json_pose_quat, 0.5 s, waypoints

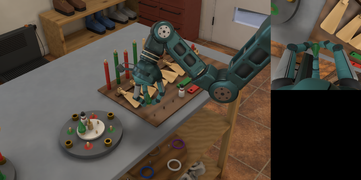R 349 290 73, 0 -1 -100, 21 -98 1, 20, tips 0 -19 152, 15 9 152, -16 9 152. Base. Camera -298 685 690, 70 -38 -60, -51 -86 -5
{"arm": {"position": [0.349, 0.290, 0.073], "rotation": [0.004, 0.994, 0.108, -0.001], "gripper": 0.020, "thumb": [0.000, -0.019, 0.152], "index": [0.015, 0.009, 0.152], "middle": [-0.016, 0.009, 0.152]}, "base": [0.000, 0.000, 0.000]}

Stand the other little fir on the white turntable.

{"arm": {"position": [0.365, 0.390, 0.080], "rotation": [-0.001, 0.956, 0.293, -0.001], "gripper": 0.005, "thumb": [0.000, -0.006, 0.146], "index": [0.000, 0.000, 0.144], "middle": [-0.002, 0.001, 0.144]}}
